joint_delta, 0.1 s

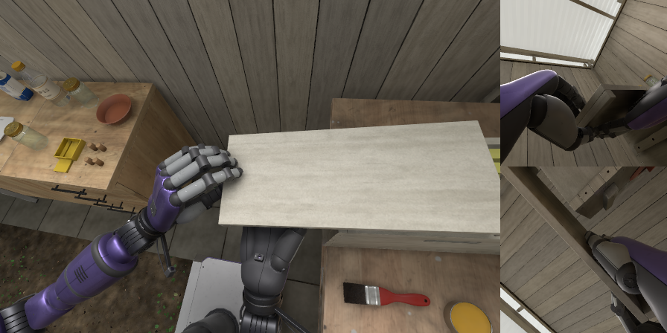R joints -40 -8 -7 131 164 -30 -8, 460 -267 1258, 38 17 91, 92 -14 -36, 50, tips 90 184 130, 47 252 169, 7 268 178, -31 253 170, -69 211 155. L joints -1 14 -45 116 -8 15 19, 524 -161 1159, 59 -80 -14, -9 11 -99, 34, tips 26 -57 217, 37 -118 219, 7 -118 219, -22 -115 213, -48 -117 191. Torso joints 631. Camera 331 -322 1684, 39 21 -90, 17 -97 -15

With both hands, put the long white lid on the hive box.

R517515516480499468502499t499498504i502494506m500500500r500500500l499504495 L501495494489498500498485t501484495i500510498m501505499r500503499l500500500
